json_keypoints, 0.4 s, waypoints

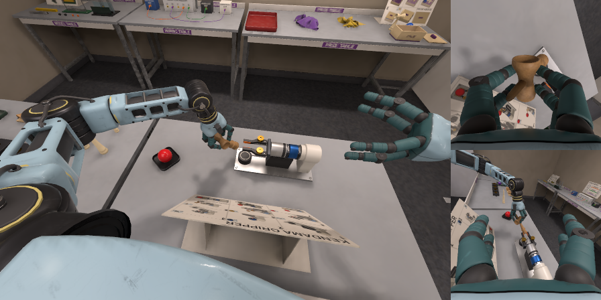R 456 -149 1223, 17 96 -20, 97 -13 21, 112, tips 19 -66 131, 19 66 131, -19 66 131, -19 -66 131. L 501 189 978, 19 -20 -96, 83 -50 27, 27, tips 18 22 130, 19 -22 131, -19 -22 131, -19 22 131. Base. Camera 122 26 1481, 55 21 -81, 36 -93 0
{"right": {"points": [434.6, -264.9, 1246.8, 391.7, -140.6, 1208.9, 519.3, -157.9, 1236.5], "thumb": [18.6, -65.9, 131.2], "index": [18.6, 65.7, 131.2], "middle": [-18.6, 65.7, 131.2], "ring": [-18.6, -65.7, 131.2]}, "left": {"points": [478.4, 213.4, 1093.6, 520.5, 177.2, 984.6, 481.3, 200.9, 972.0], "thumb": [18.3, 21.9, 129.9], "index": [18.6, -21.8, 130.6], "middle": [-18.6, -22.3, 130.9], "ring": [-18.6, 21.5, 130.9]}, "base": [0.0, 0.0, 0.000]}

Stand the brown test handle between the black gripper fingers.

{"right": {"points": [434.4, -264.8, 1246.8, 391.5, -140.4, 1208.9, 519.1, -157.7, 1236.7]}, "left": {"points": [502.2, 201.1, 1094.3, 532.2, 174.0, 980.1, 502.7, 159.3, 980.6], "thumb": [18.7, 4.5, 123.1], "index": [18.6, 7.2, 117.1], "middle": [-18.6, 7.7, 116.7], "ring": [-18.6, -8.1, 116.8]}, "base": [0.0, -0.1, 0.000]}
